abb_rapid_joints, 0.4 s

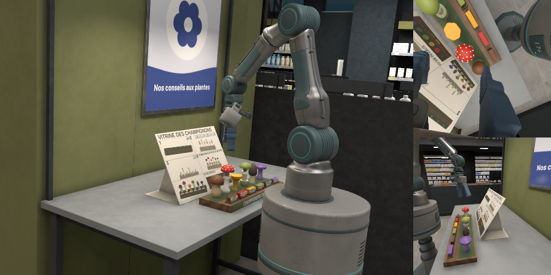R joints 25 11 124 1 47 -59, 394 -168 236, -3 2 -100, -55 83 4, 90. Torso joints 263. Base. Camera -286 1398 569, 44 -88 -17, -89 -46 7
MoveAbsJ [25.2,10.5,124.2,0.9,47.2,-59.4], vmax, fine, tool0;
g_MoveTo 90.0;
Set_torso [262.9];
Set_base [0.0,0.0,0.0];

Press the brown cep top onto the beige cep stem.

MoveAbsJ [30.8,8.4,120.4,0.3,52.2,-47.2], vmax, fine, tool0;
Set_base [-0.2,0.0,0.0];
